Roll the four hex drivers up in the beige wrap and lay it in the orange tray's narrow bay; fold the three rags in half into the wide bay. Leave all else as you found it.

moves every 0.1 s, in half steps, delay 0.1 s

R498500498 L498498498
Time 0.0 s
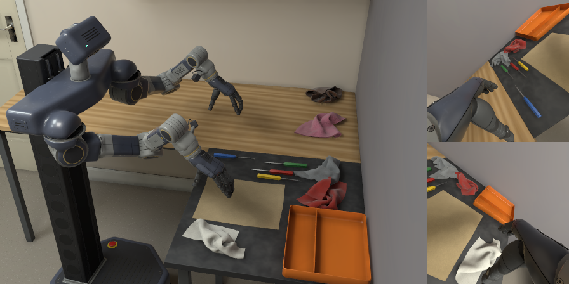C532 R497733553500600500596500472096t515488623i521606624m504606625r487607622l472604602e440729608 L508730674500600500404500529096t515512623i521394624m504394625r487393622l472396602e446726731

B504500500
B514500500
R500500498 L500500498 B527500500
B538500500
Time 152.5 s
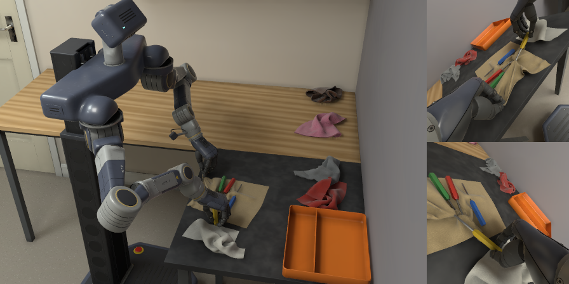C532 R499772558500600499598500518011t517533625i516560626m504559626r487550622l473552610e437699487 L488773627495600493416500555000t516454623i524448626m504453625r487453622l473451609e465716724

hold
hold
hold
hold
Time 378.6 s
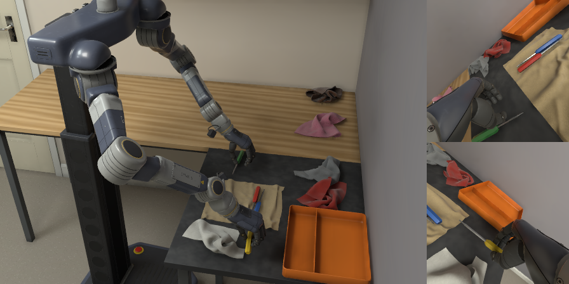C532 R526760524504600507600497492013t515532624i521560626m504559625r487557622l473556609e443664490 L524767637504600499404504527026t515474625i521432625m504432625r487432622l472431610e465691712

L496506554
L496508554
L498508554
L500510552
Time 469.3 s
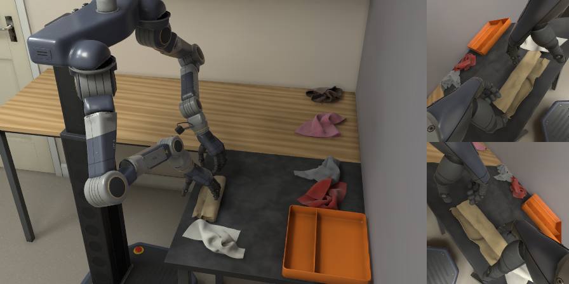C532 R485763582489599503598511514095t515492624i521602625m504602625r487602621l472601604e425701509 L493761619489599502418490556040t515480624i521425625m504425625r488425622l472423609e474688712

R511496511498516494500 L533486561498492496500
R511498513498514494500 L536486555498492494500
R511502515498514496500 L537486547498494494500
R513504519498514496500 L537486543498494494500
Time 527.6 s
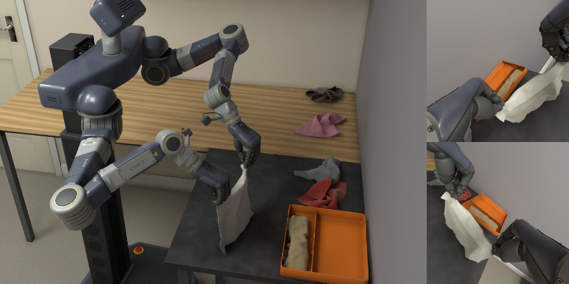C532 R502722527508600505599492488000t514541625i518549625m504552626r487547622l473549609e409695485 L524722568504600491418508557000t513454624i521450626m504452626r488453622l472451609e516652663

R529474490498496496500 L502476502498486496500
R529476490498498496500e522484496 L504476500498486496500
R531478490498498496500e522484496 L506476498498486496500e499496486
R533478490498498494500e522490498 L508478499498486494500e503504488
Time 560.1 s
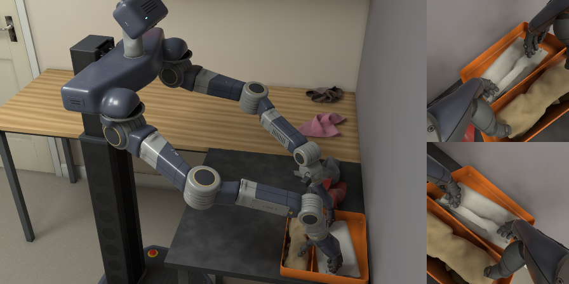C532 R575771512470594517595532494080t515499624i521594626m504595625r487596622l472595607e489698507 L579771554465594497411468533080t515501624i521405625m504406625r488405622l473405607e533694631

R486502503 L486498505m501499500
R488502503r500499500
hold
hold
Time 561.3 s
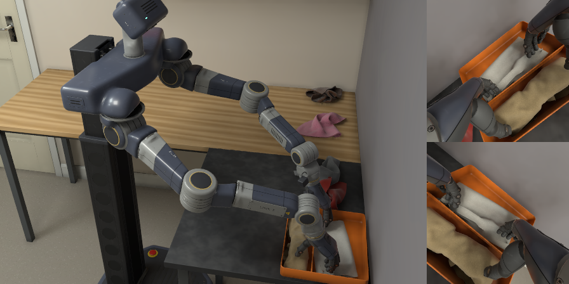C532 R573771512470594517595532494080t515499624i521594626m504594625r487595621l472595607e487698505 L577771555465594497411468533080t515501624i521405625m504406625r488405622l473405607e533694632

R496486502 L498484502
R498478502 L498478502
R498474502 L498474504
R496470502 L496472504m500500499
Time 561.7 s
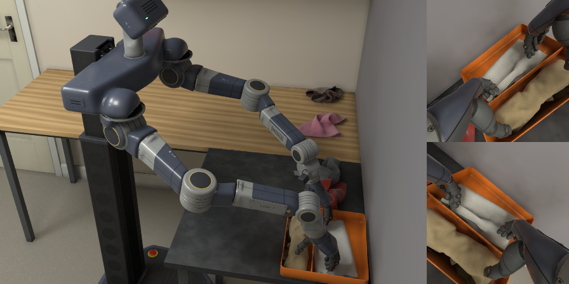C532 R573768512469594517594532494080t515499624i521594626m504594626r487595622l472595607e487697504 L577768554465594497411468533080t515501624i521405625m504405626r488406621l473405607e534693633

R496468504 L496468502r500499501
R496464504 L496464502
R496464504 L496466504
R498476502 L498478504
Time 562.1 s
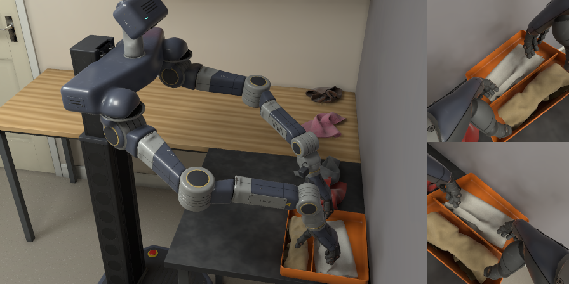C532 R572761512469594517594532494080t515499624i521594626m504594626r487595622l472595607e486695502 L576761555465594497411468533080t515501624i521405625m504406625r488405622l473405607e535690635

hold
L498498502
hold
R496498504t500504500i500497500m500496500r500496500l500497501 Lt500494500i500505500m500505500r500503500l500504502
R492494503498500498500t500512500i500489500m500488500r500488500l500489502 L508500499500500494500t500486500i500513500m500512500r500511500l500512502
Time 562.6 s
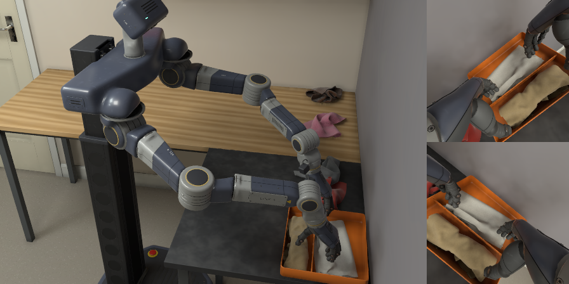C532 R573759512469593517594532494080t515499624i521594626m504594626r487595622l472595607e486693501 L576759555465594497411468533080t515501624i521405625m504406625r488405622l473405607e535688635

R486490501496502494500t500512500i500489500m500488500r500488500l500490502 L520500496501502488500t500487500i500513500m500512500
R484488501496502494500t500511500i500490500m500488500r500488500l500487501e481494481 L525500494503502486500t500488500i500513500m500512500r500511500l500512500
R484490501496500494500t500511500i500489500m500488500r500488500l500487500e485492483 L525502494503500486500t500490500i500512500m500512500r500512500l499511500
R486490503494500494500t500510500i500489500m500488500r500488500l500489500 L523502494503500486500t500490500i500512500m500512500r500512500l500511500
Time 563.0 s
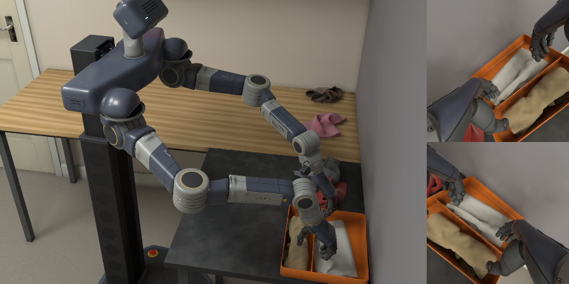C532 R570758512472595516595529493055t515512624i521583626m504581626r487581622l472583609e482693497 L580759553471596498410473533052t515486624i521420625m504419625r488416622l473419609e534688633

R484490505494500494500t500509500i500488500m500488500r500488500l500490500 L522502496501502486500t500491500i500512500m500512500r500512500l500512500
R484490505496500496500t500510500i500494500m500494500r500495500l500495500 L522502496501502486500t500491500i500511500m500512500r500513499l500510500
R484492505496502496500t500505500i500493500m500495500r500496500l500496500 L518502495501500486500t500491500i500505500m500505500r500508500l500505500
R484492505496502494500t500504500 L518502495501500486500t500492500i500504500m500505500r500506500l500503500
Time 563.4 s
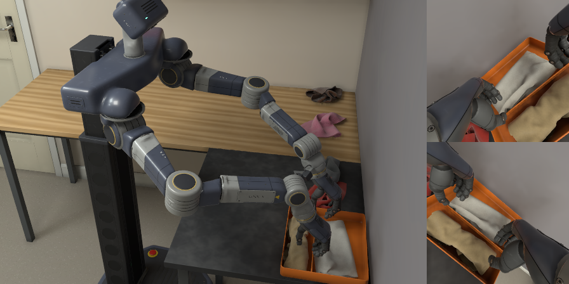C532 R568756512476596512597525492029t515524625i521569626m504567626r487567622l472569609e477692493 L586760552481598500408482534024t515475624i521436625m504435625r488433622l473434609e533689629

R481492507496500494500t500502499i500497499m500498499 L518502497501500488500t501497499i499503499m500502499r500503500
R481494507496500494500t500509498i500495499m500497499 L514502497501502490500t500499500i500502500m500502500
R481494507496500494500t500502500i501500500m500501500 L512504499499502490500t501497499i500502500m500501500
R481494509496500496500i500501500m500501500 L512504499499500488500t501489497i500505498m500502499e497500488
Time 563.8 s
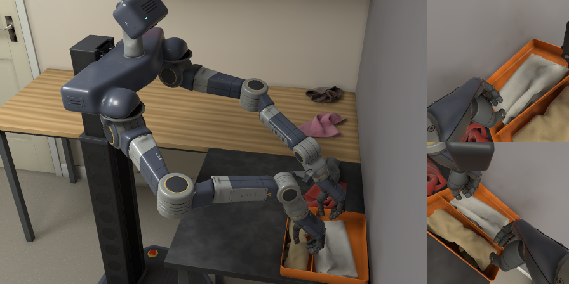C532 R564755513481598510598520491019t515529624i521564625m504564625r487565622l472567609e472691490 L591761550490599501407490534014t515468624i521440625m504439625r488438622l473437609e532689626

R481496509496500496500e487494491 L510504499499500488500t500499500i500501500m501500500
R481496507496500494500e487496491 L508502499499500490500t500496499i500503499m500502500
R481496509496500494500e483498491 L506504500499500492500t499505502i500497501m500499501
R479498508496502494500e483498491 L506506500497500492500t500498500i499500500m500501500
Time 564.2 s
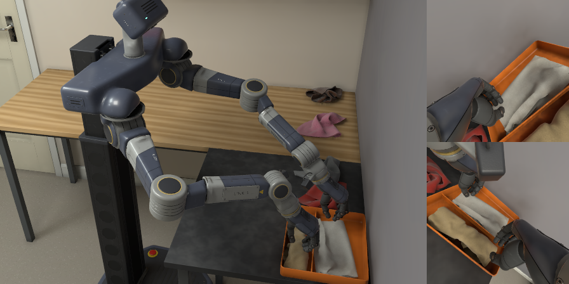C532 R561754514485599507598515490020t515530624i521565625m504565625r487565622l472567609e468690487 L594762550498600501406498534007t516463623i521442625m504440625r488439622l473437609e532689625

R479498510498502494500 L504506500497500492500t500504501i500497501m500499500
R481498513498500494500 L504506502497500492500
R481498515496500496500 L502504502497500492500
R479498514496500496500 L504506502499500492500
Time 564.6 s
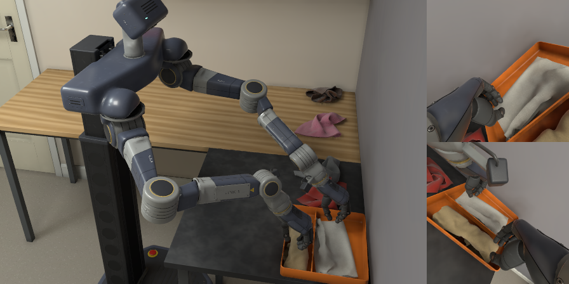C532 R557754516490599505599510489020t515530624i521565625m504565625r487565622l472567609e464690485 L596764549504600499406504534010t515466624i521441625m504440625r488439622l473437609e532690625

R479498516496500494500 L502508500499500492500
R479500516498500494500 L502508500496500494500
R479500518498500494500 L502506502496500494500
R478498520496500496500e492500497 L502506504496500494500
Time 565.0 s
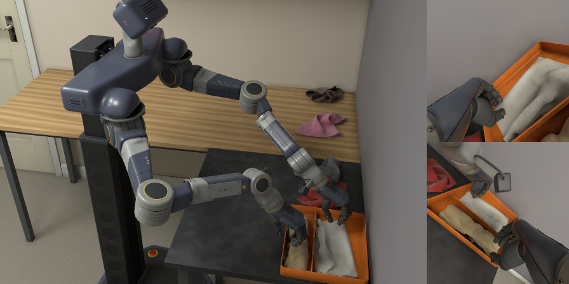C532 R553754519494600503599506489020t515530624i521565625m504565625r487565622l472567609e460691483 L597766548509600497407510534012t515467624i521440625m504440625r488439622l473437609e531691625

R480498523496500496500e494498498 L500508502496500494500
R480498523496502494500e490506497 L500508502496500494500
R478500524498502494500e488510497 L498510502498500494500
R476498524498500494500 L498508502498500494500
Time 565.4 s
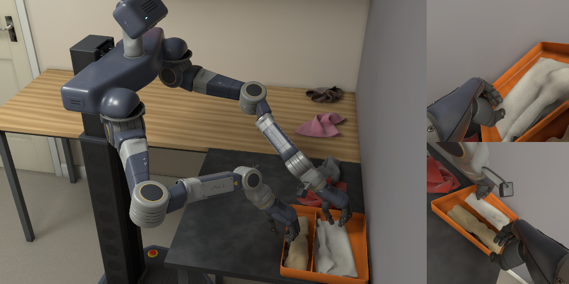C532 R548754523499600501599501488020t515530624i521565625m504565625r487565622l472567609e457692482 L598768548514599495407515534012t515467624i521440625m504440625r488439622l473437609e531692626

R478498522498500494500 L498506502496500494500
R487498515 L498504504
hold
hold
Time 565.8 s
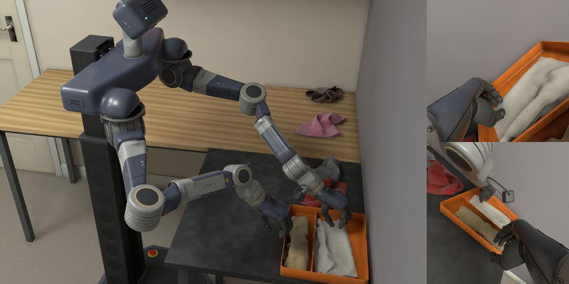C532 R545754527503600500599497488020t515530624i521565625m504565625r487565622l472567609e454694482 L598770548518598493408519534012t515467624i521440625m504440625r488439622l473437609e531693626

hold
L498498502
R498498502
L498502502
L498508504
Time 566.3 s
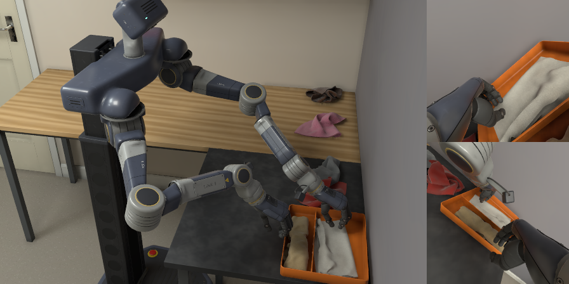C532 R545754527503600500599497488020t515530624i521565625m504565625r487565622l472567609e454694482 L598770548518598493408519534012t515467624i521440625m504440625r488439622l473437609e531693626

L498512504500500498500
L498512504
L498512502498500498500
L498512502
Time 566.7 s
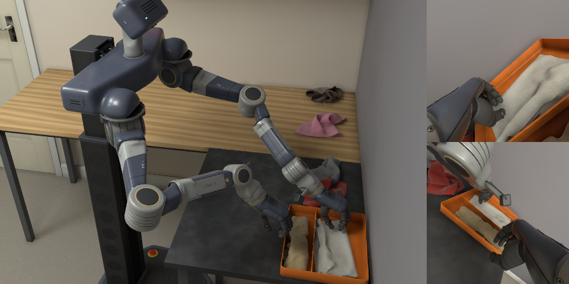C532 R545754527503600500599497488020t515530624i521565625m504565625r487565622l472567609e454694482 L598773548518598494408520534012t515467624i521440625m504440625r488439622l473437609e530695625

L498510504
hold
hold
L502500502498500496500
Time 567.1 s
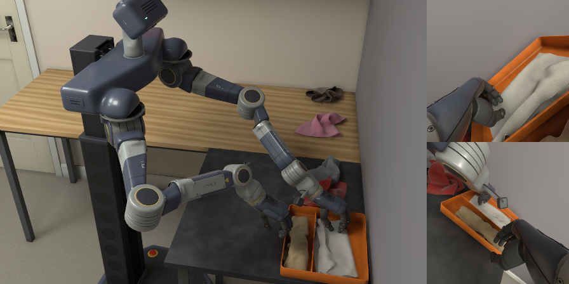C532 R545754527503600500599497488020t515530624i521565625m504565625r487565622l472567609e454694482 L598775548519598493408520533012t515467624i521440625m504440625r488439622l473437609e530697625

L508500501498500494500t499500501
L510500501498500494500
L510500501497500492500
L510500501497500492500
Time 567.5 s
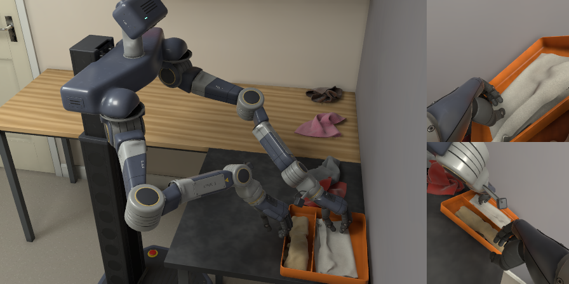C532 R544754527503600500599497488020t515530624i521565625m504565625r487565622l472567609e454694482 L600774548522597492409524533011t515466624i521440625m504440625r488439622l473437609e529697624

L508500501497500492500t500502500
L510500501497500492500
L510500501497500492500
L510500501497500492500t500502501
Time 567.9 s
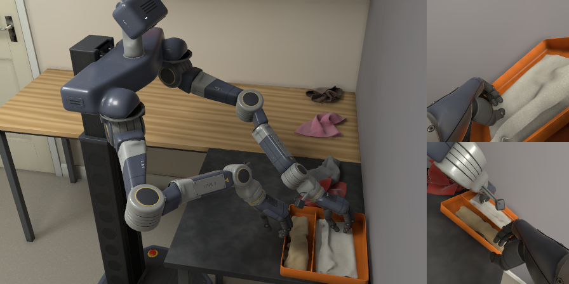C532 R545754527503600500599497488020t515530624i521565625m504565625r487565622l472567609e454694482 L603774547528595490410530533011t515466624i521440625m504440625r488439622l473437609e528698623

L510500501496500494500
L510500501498500494500
L508500501499500492500
hold
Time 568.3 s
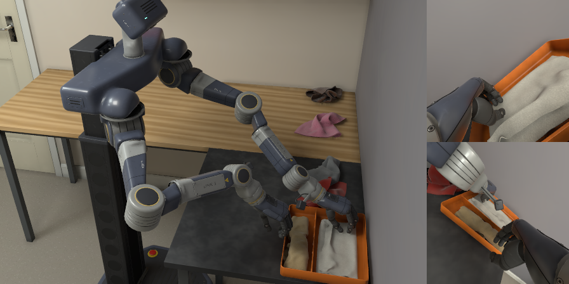C532 R544754527503600500599497488020t515530624i521565625m504565625r487565622l472567609e454694482 L605774547533594488412535532011t515466625i521440625m504440625r488439622l473437609e527700621

Lt501502500
hold
hold
L498492504e502492494
L498484504
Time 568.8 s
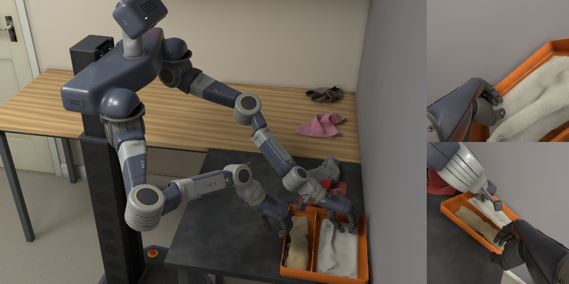C532 R545754527503600500599497488020t515530624i521565625m504565625r487565622l472567609e454694482 L606774547535593488413537532012t515466624i521440625m504440625r488439622l473437609e527700621

L498480504500500502500
L496480504500498504500t500499500
L492482503502500506500
L490484503503500510500
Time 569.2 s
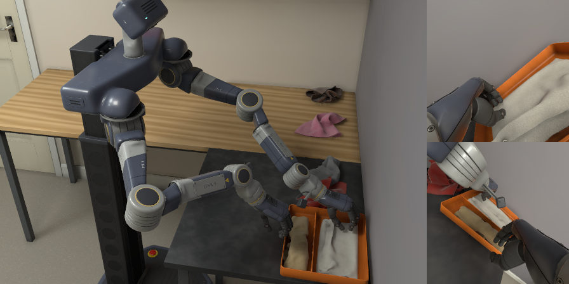C532 R545754527503600500599497488020t515530624i521565625m504565625r487565622l472567609e454694482 L606771547534593488412536532013t515468625i521440625m504440625r488439622l473437609e529697622

L485484507507500517500
L481486507508500521500
L477486506508500525500
L475490506510500527500
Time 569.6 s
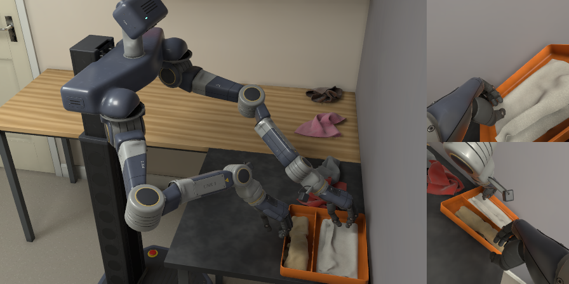C532 R545754527503600500599497488020t515530624i521565625m504565625r487565622l472567609e454694482 L603768547523597492409524533012t516467625i521440625m504440625r488439622l473437609e530694623

L484492505507500519500
hold
hold
hold
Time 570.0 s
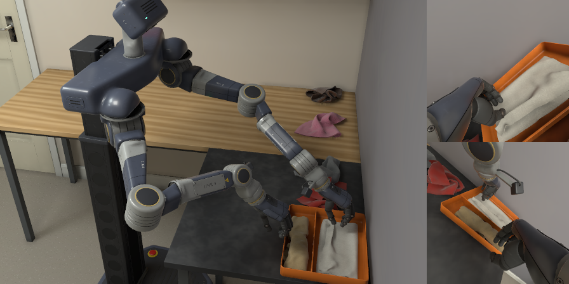C532 R545754527503600500599497488020t515530624i521565625m504565625r487565622l472567609e454694482 L599767548509599496406510534012t516467625i521440625m504440625r488439622l473437609e530693623

hold
L498498506
hold
L498498506
hold
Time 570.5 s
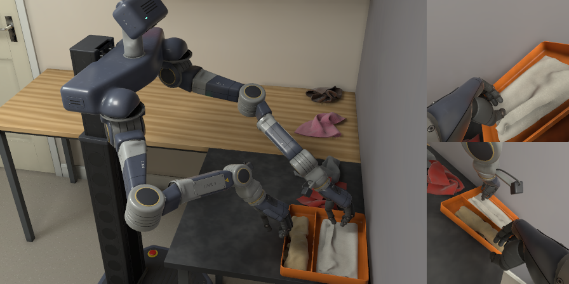C532 R545754527503600500599497488020t515530624i521565625m504565625r487565622l472567609e454694482 L599767548510599496406510534012t516467625i521440625m504440625r488439622l473437609e530693623

hold
hold
L492502499502498502500t499502500i500498500m500498500r500498500l500498500
L488508497502498506500
L486510495501498508500i500498500r500499500
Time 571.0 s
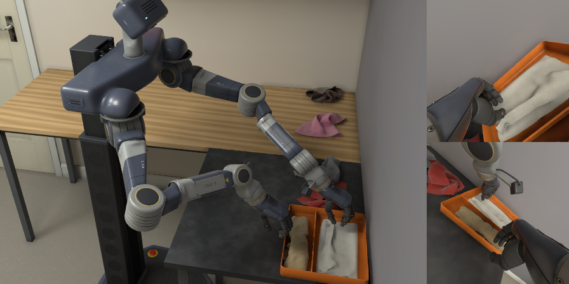C532 R545754527503600500599497488020t515530624i521565625m504565625r487565622l472567609e454694482 L599767548509600497406509533013t515467625i521440625m504439625r488438622l473437609e530693623

L488510497502496506500
L488510499502498504500
L492510501502498504500
L494510500
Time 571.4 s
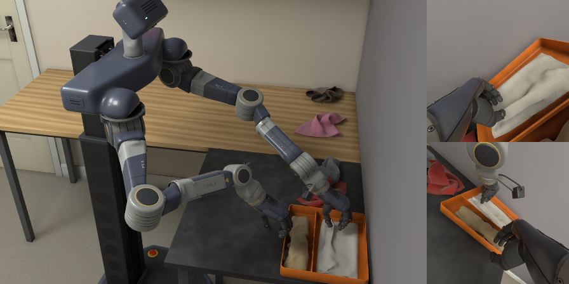C532 R545754527503600500599497488020t515530624i521565625m504565625r487565622l472567609e454694482 L597770547504600499405504532016t515469625i521438625m504438625r488437622l473435609e528695619

L494510502
L496508502500500500500
L498510504
L496510504
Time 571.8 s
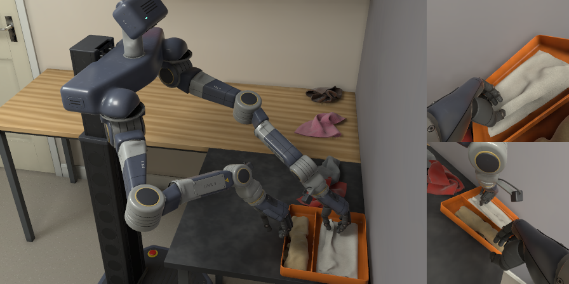C532 R545754527503600500599497488020t515530624i521565625m504565625r487565622l472567609e454694482 L596772546503600499405503531016t515469625i521438625m504438625r488437622l473435609e526697617

L496510504
hold
hold
hold
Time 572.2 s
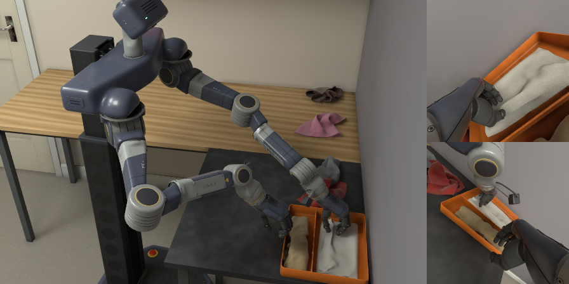C532 R545754527503600500599497488020t515530624i521565625m504565625r487565622l472567609e454694482 L596775546502600499405503531016t515469625i521438625m504438625r488437622l473435609e525698615

L498500504498500498500
L498502504498500496500t501500500
L496500504498500496500
hold
